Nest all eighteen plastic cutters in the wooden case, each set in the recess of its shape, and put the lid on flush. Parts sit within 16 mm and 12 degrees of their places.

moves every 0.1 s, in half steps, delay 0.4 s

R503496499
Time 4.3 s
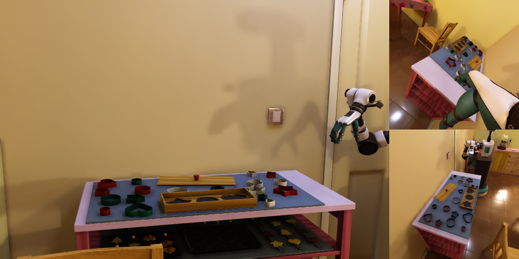C509 R680583666500600500406500465096t515488623i521606624m504606625r487607622l472604602e728596716

hold
R504498498
R506500494498500499500
R509502493497498498500
R510504492495498497500
R512506491494498494500
R515508490491498492500
R516510489489498491500
R519512488488498488500
R523512485488498488500
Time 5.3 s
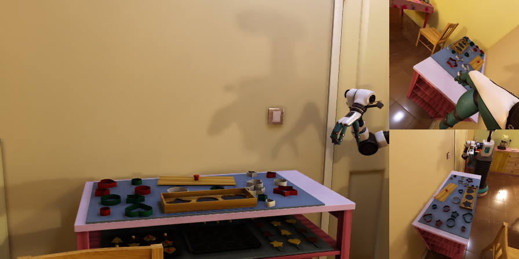C509 R681584665501600498407500464096t515488623i521606624m504606625r487607622l472604602e728597717

R526512483485498486500
R529512482484498484500
R532512482482498483500
R535512481482498480500
R539512481479498476500
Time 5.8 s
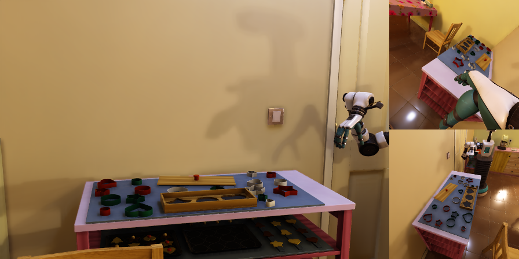C509 R685588662510599489408505462096t515488623i521606624m504606625r487607622l472604602e730598719

R541510482477498472500
R542506483475500471500
R545502483474502469500
R548500482475502464500
R549496485474504461500
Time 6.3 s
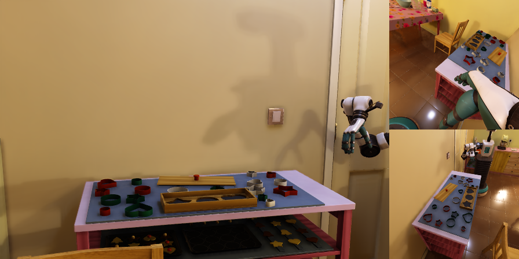C509 R693591657526593475410514459096t515488623i521606624m504606625r487607622l472604602e734601722

R549490487473504459500
R548484489473506456500
R546478492473508451500
R542472495473508447500
R538468499474508443500
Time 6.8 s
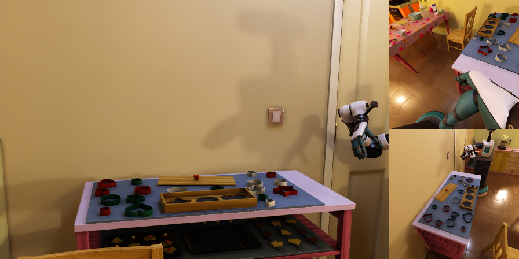C509 R704592653547577458415528456096t515488623i521606624m504606625r487607622l472604602e740603727

R532464500474510438500
R525458505473512435500
R515454509473514431500
R506450513475514427500
R497450517476512423500
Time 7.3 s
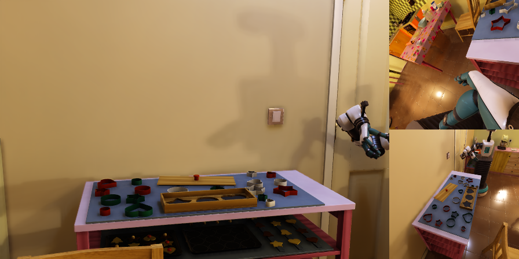C509 R717585651570537439430552451096t515488623i521606624m504606625r487607622l472604602e747604734

R485448521477512421500
R474448524475514420500
R461442526474516422500
R452436525474518426500
R442428524472520433500
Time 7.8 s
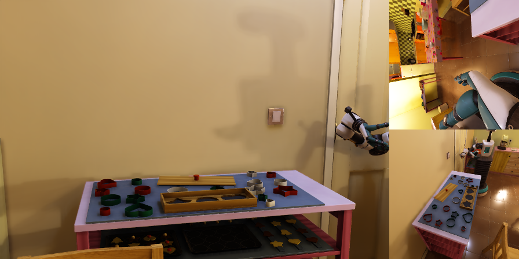C509 R719574653569486429458572445096t515488623i521606624m504606625r487607622l472604602e754603741

R432420520470524436500
R425418516469526442500
R422420514473528444500
R418430512475530444500e499456518
R501498498500500500500
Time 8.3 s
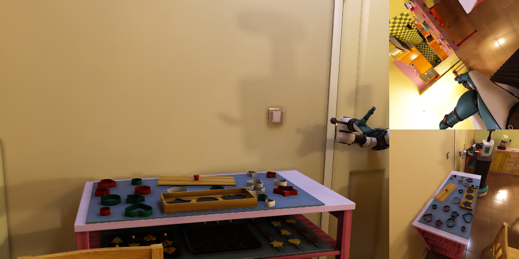C509 R707556660527432432502571430096t515488623i521606624m504606625r487607622l472604602e760598748

hold
hold
hold
hold
hold
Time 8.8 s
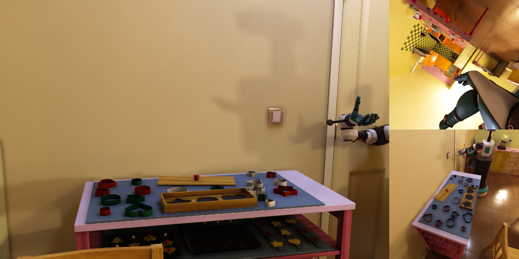C509 R695545663497419441512558419096t515488623i521606624m504606625r487607622l472604602e760593750

Rm500498500
Ri498500500m500481499r500489501l500498501
Ri496500500m500456485r500458494l502476507
Ri495500500m502445462r502437467l506446496
Rm502460457r503450448l507440468
Ri498500500m502483470l505463455
Rl501490465
Rm500499494l500500486
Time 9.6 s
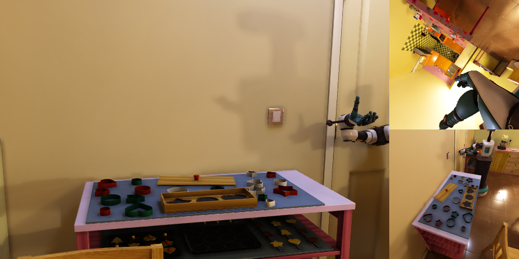C509 R694545663496419442512558419091t515488623i519606624m504583622r487589622l472597606e760593750

Rm500500495r500501495l500501494
B501501499
B505505497
B510510494
B515515491
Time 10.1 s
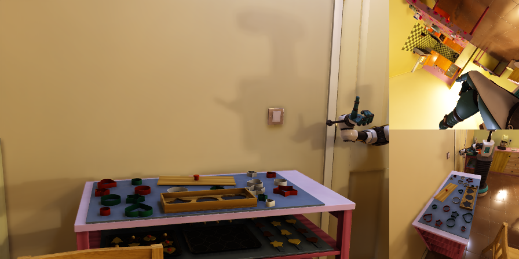C509 R695545663496419442512558419072t515488623i515605624m506543579r490539571l478539564e760593750

R497496489 B519520488
B524525486
B529530483
B533534480
B537538477
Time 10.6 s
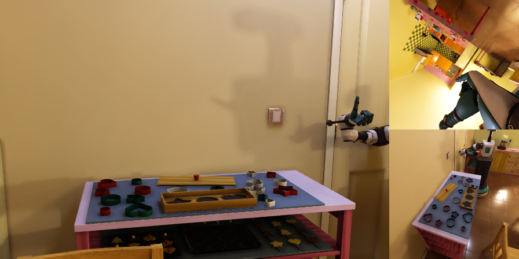C509 R693544661495419442510557419072t515488623i515606624m506543574r490540566l479539560e760593747

B541541476
B543543474
B546547472
B548549471
B550550470
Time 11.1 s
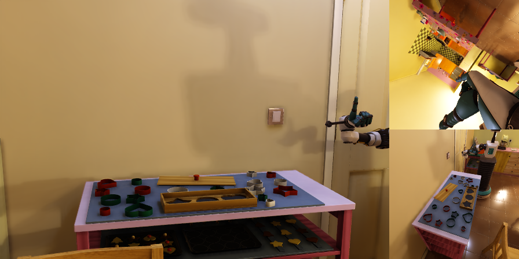C509 R685544649491419442505557418072t515488623i515606624m506543574r490540566l479539560e757593730

B552551469
B553552468
B554553468
B553554468
B552553468
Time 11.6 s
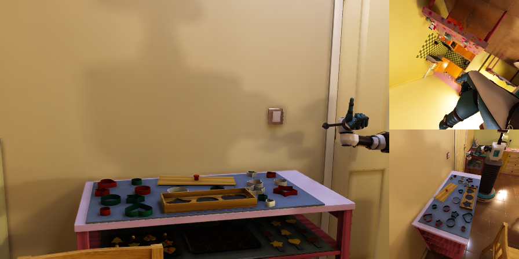C509 R671544631486419443497558418072t515488623i515606624m506543574r490540566l479539560e752593704

B552552469
B551550470
B548547472
B545545472
B542542474
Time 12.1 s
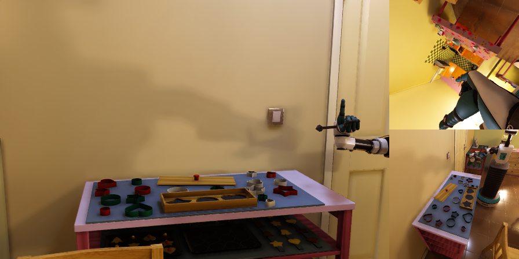C509 R655544615480419445488558419072t515488623i515606624m506543574r490540566l479539560e742593677

B539540476
B535536479
B531532481
B527528483
B523523486
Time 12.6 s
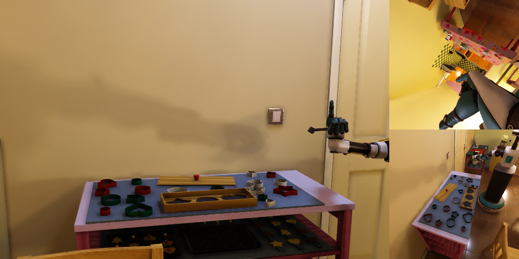C509 R635544600473419448479557421072t515488623i515606624m506543574r490540566l479539560e730593653

B518518489
B513513492
B508509495
hold
hold
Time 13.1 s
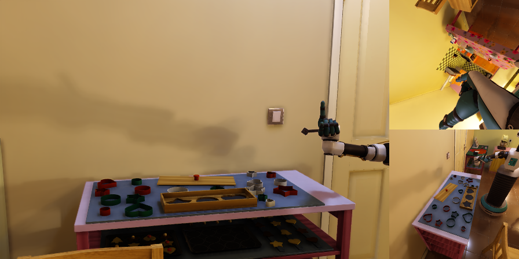C509 R624544592470419450474558422072t515488623i515606624m506543574r490540566l479539560e722593638

hold
hold
hold
hold
hold
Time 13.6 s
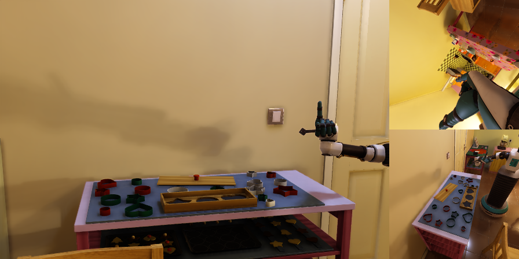C509 R620544589469419450472558423072t515488623i515606624m506543574r490540566l479539560e719593635

R498494499498502499500
R495488504496504500500
R490482508491506499500
R486474512488508500500
R481470517485510498500
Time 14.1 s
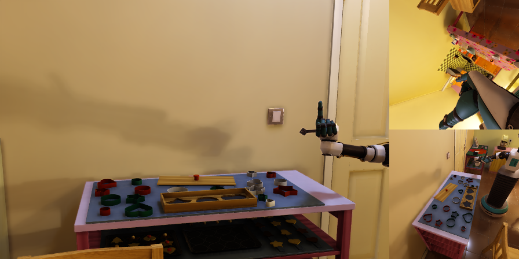C509 R621544589469419450472558423072t515488623i515606624m506543574r490540566l479539560e719593635

R476464521480512498500
R475460527475514495500
R472456532471514494500
R471452537469516493500
R468452542465516493500
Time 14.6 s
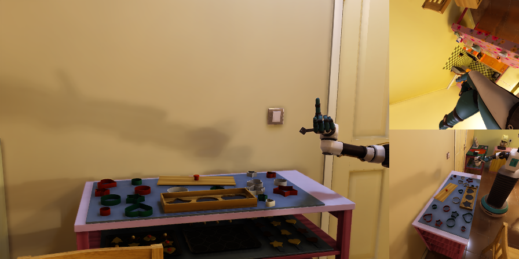C509 R618540593466416459469552420072t515488623i515606624m506543574r490540566l479539560e718594634

R469454544462514489500
R467456548457512486500
R468460546455512485500
R466466545452510483500
R464472541451506480500
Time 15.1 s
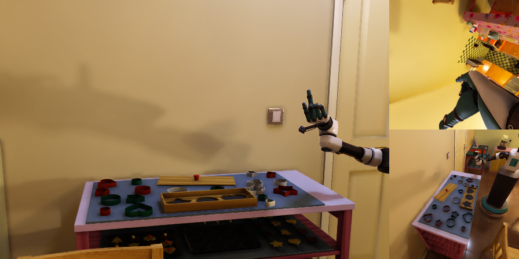C509 R611530603458411485460533414072t515488623i515606624m506543574r490540566l479539560e713599632

R461478538450502478500
R460484528450498475500
R461490519451494473500
R460494504452490472500
R460500493454486468500
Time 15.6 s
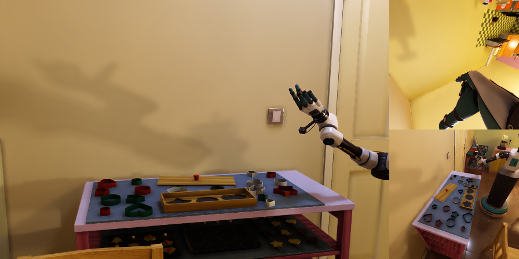C509 R603522615448417519456508411072t515488623i515606624m506543574r490540566l479539560e705604628

R462504478457482467500
R466508464460480465500
R464516455458476461500
R452538463449476456500
R436568474434480450500
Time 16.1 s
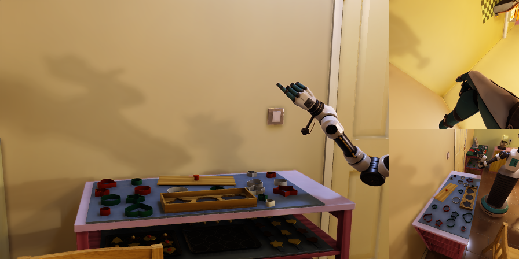C509 R591522622428448547459478412072t515488623i515606624m506543574r490540566l479539560e691608621

R425594477421484444500
R424604464416486438500
R431602443417488437500
R444594425421490437500
R458588417430492438500
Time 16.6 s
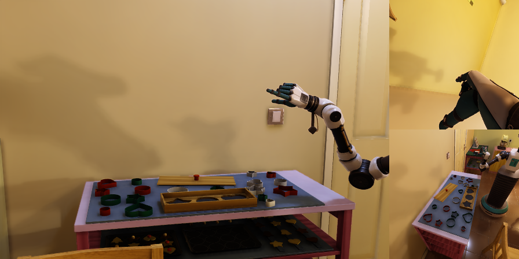C509 R579532614410496543463455419072t515488623i515606624m506543574r490540566l479539560e675608611

R477584428445496440500
R495582453466498440500
R511582481484500444500
R521578496496500449500
R528574503499500451500
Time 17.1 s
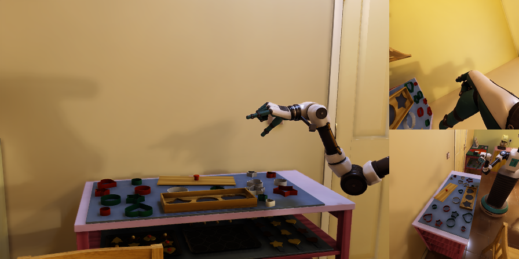C509 R564557601420558517442435451072t515488623i515606624m506543574r490540566l479539560e658608592

R532562505500498456500
R533552503499498458500
R533544503501500463500
R532536500500500468500
R528530500500500472500
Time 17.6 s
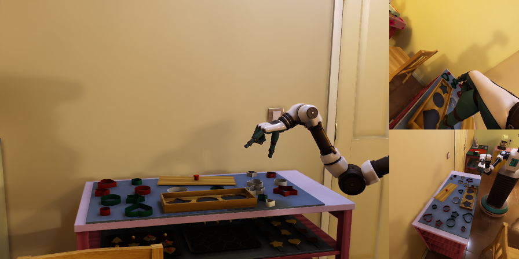C509 R566580593457590501416460463072t515488623i515606624m506543574r490540566l479539560e653605586

R523522500500500477500
R519514500501500482500
R516508500500500488500
R510502499500500493500
R505500499
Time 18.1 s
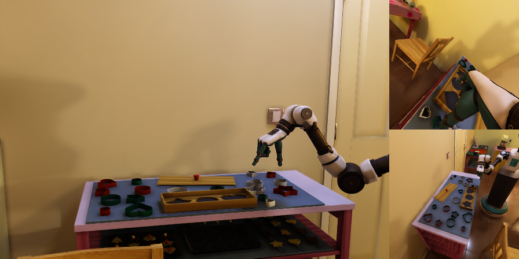C509 R575593594488599500408489462072t515488623i515606624m506543574r490540566l479539560e652604585

hold
hold
hold
hold
R505494496
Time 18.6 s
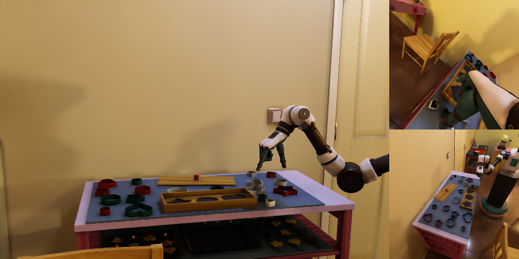C509 R579596595500600500407500462072t515488623i515606624m506543574r490540566l479539560e652603585

R505492496
hold
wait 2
R502514497500496500500t500506502i500494502
R500536496500492500500t500512502i500489502
R499560497500488500500t500511501i500488501
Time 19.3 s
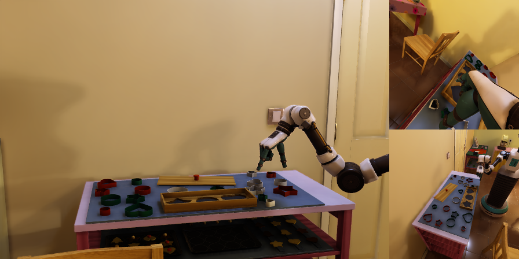C509 R579596595500600500407500462072t515488623i515606624m506543574r490540566l479539560e652603585

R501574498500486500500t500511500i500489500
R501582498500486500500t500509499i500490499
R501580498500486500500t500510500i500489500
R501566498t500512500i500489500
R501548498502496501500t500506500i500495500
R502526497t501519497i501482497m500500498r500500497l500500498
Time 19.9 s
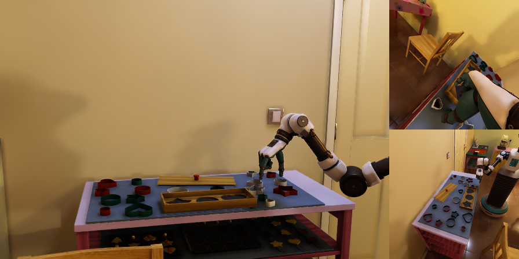C509 R579604594500600500410500457054t515500625i515593626m506543574r490540566l479539560e656608586

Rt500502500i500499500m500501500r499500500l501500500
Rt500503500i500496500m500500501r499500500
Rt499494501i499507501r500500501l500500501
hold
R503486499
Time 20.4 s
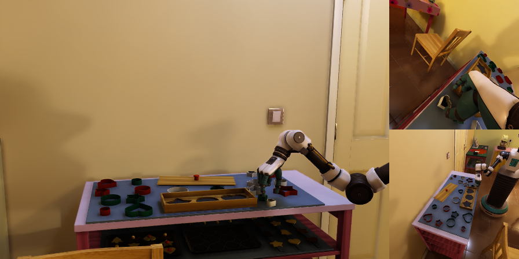C509 R578621595500600500413500450032t515514625i515578625m506543574r490540566l479539560e661615586

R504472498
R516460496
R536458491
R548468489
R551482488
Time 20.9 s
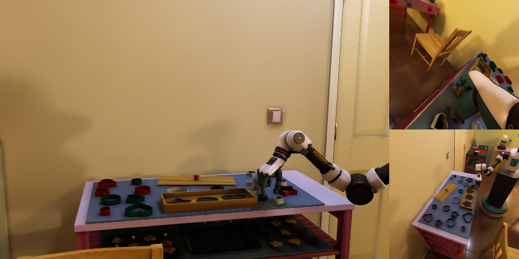C509 R579622594500600500413500450029t515517624i515577625m506543575r490540566l478539560e661615586

R538492490
R520496493
R505496496
hold
hold
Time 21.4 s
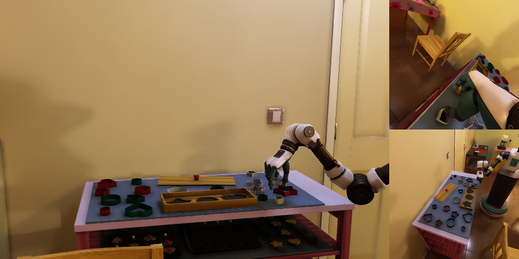C509 R586614593500600500413500450029t515516624i515577625m506543575r490540566l478539560e664616588

B501500499
B506505489
B514512473
B522518459
B523519457
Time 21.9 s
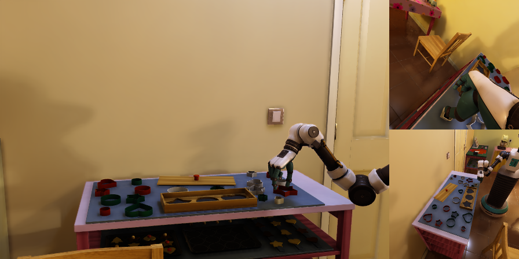C509 R589614593500600500413500450029t515516624i515577625m506543575r490540566l478539560e665617589

B518515467
B508508484
hold
hold
hold
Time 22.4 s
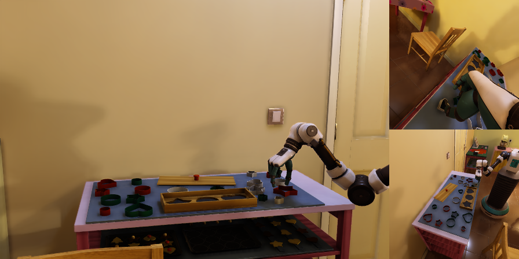C509 R589614600500600500409500459029t515516624i515577625m506543575r490540566l478539560e664617589

hold
hold
hold
hold
hold
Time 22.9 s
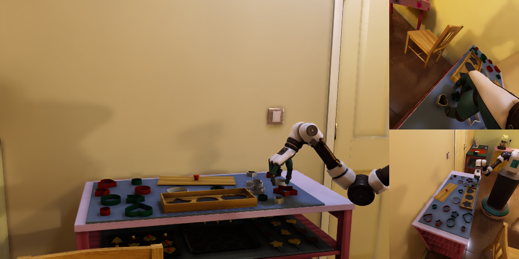C509 R590614603500600500408500461029t515516624i515577625m506543575r490540566l478539560e665617590

hold
hold
R499512497500490500500
R500526496500482500500
R501538498500484500500
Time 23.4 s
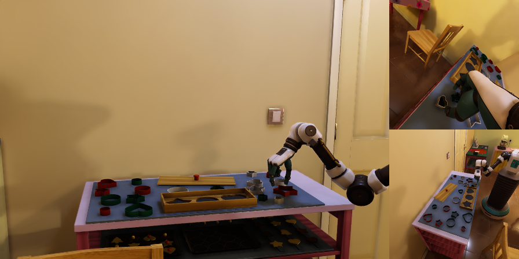C509 R589614602500600500408500461029t515516624i515577625m506543575r490540566l478539560e665617589

R501534498
R501520498
R502506497
hold
hold
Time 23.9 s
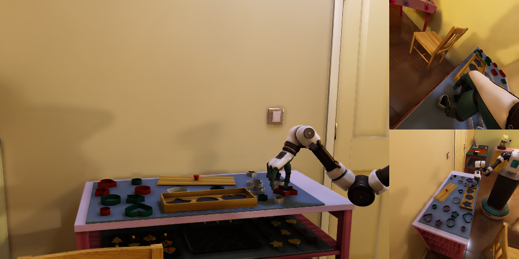C509 R589618602500600500411500455029t515516624i515577625m506543575r490540566l478539560e666618590

hold
R501500498
R501504498
R500508496
R500508496
R502510497
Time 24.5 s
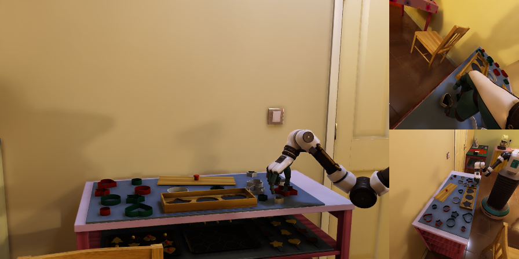C509 R589622602500600500412500453029t515516624i515577625m506543575r490540566l478539560e668619589

R501510498
R501510498
R501508498
R502508497
R501508498
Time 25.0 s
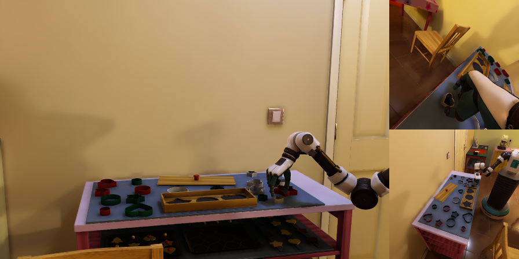C509 R589625602500600500412500453029t515516624i515577625m506543575r490540566l478539560e668620589

R501510498
R501510498
R502508497
R502508497
R502508497
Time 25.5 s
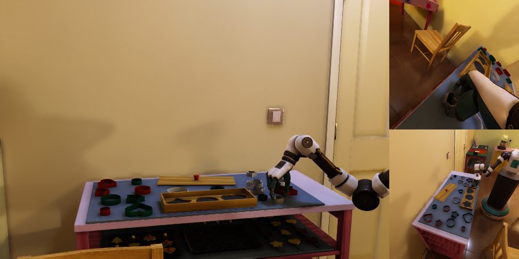C509 R589628602500600500412500453029t515516624i515577625m506543575r490540566l478539560e669622588

R501510498
R501508498
R501508498
R502508497
R501496498
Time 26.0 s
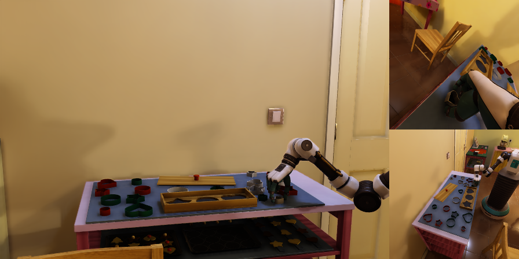C509 R589631602500600500412500453029t515516624i515577625m506543575r490540566l478539560e671623588

R501496498
hold
hold
hold
hold
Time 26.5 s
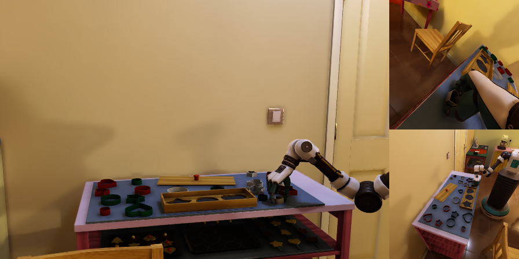C509 R589632602500600500412500453029t515516624i515577625m506543575r490540566l478539560e671623587

R502486497
R502478497
hold
R499490497
hold
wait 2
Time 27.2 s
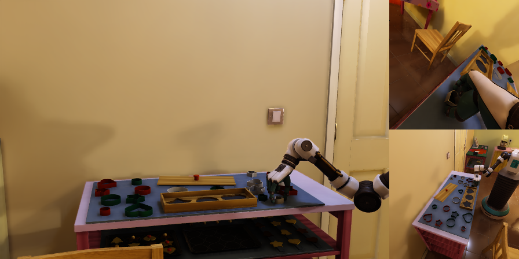C509 R589630602500600500412500453029t515516624i515577625m506543575r490540566l478539560e671623588

Rt500513500i500488500
hold
Rt500503500i500498500
Rt501506499i501495499m500500498r500500498l501500498
R502484497m500500497r500500497
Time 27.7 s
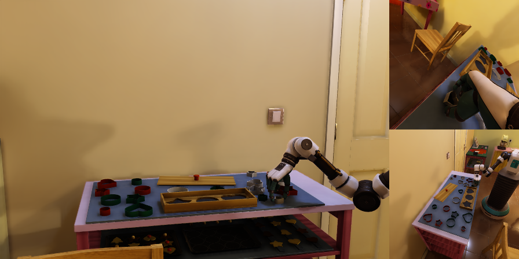C509 R589630602500600500412500453029t515516624i515577625m506543575r490540566l478539560e670622588

R502464497m500500497r500500497l501500497
R498444499500502500500t500506499i500494499m500500497r500500497
R494436499500506500500m500500497r500500497l500500498
R474442501500520500500m500500497l500500498
R446452501500540500500
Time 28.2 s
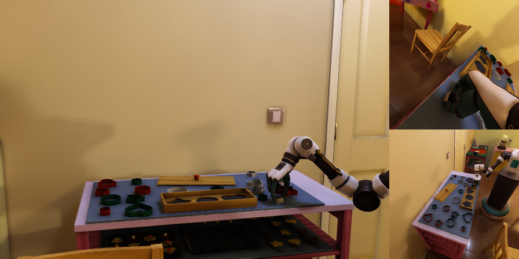C509 R589628602500600500412500453017t515525625i515570625m506543572r490540564l479539558e670622588

R422470503500556500500m500500498r500501499l500501498
R409482504500564500500
R406494505502566501500
R406496505502566501500m500501499r500501499
R406498505503566499500
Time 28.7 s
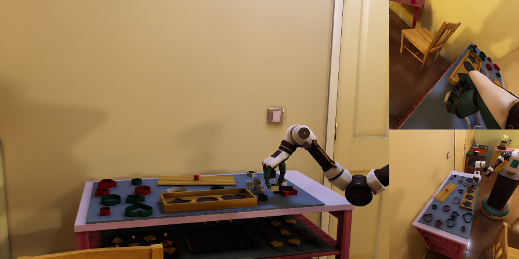C509 R584617603500600500406500465016t515525625i515569625m506543568r490540561l479539555e661616586

R405498504503566499500
R412510504503562502500
R428528504503554502500
R452544502503540502500
R477550500
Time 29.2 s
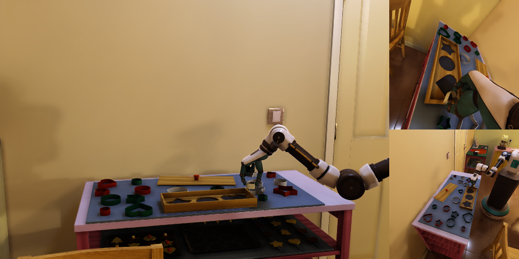C509 R559615605501600499403501525017t515525625i515569625m506544566r490541559l479540553e646606571

R494542499
R501522498
hold
hold
hold
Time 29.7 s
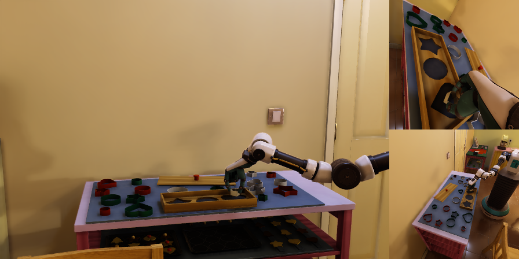C509 R545622605500600500417500555017t515525625i515569625m506544566r490541559l479540553e638594565

hold
R501498498
R501502498
R501504498
R501508498
R504508498
R504504498
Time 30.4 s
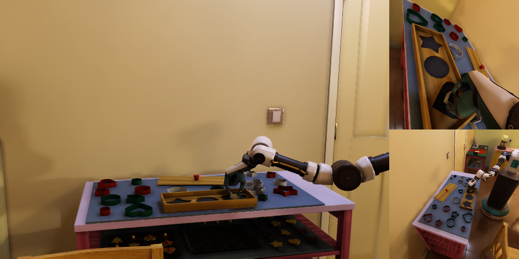C509 R545626605500600500417500555017t515525625i515569625m506544566r490541559l479540553e638595564

hold
hold
Rt500504499i501496499
R501494498t500501500i500499500
R501492498t500499500i500501500
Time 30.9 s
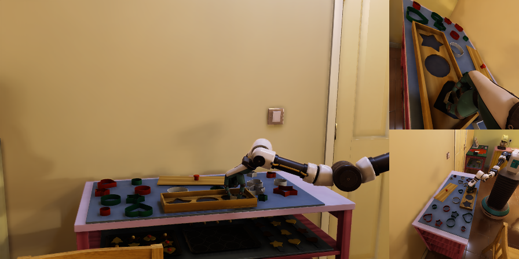C509 R545628605500600500417500555017t515525625i515569625m506544566r490541559l479540553e639596564

R502488497t500497500i500503500
R504472498t500494500i500505500
R504454498t500493500i500507500m500499504r500500502l500499502
R510440499500504500500i500504500m500499505l500499504
R522440502500508500500m500500506
R551452507500516500500t501500500m500500504r500500502l500500504
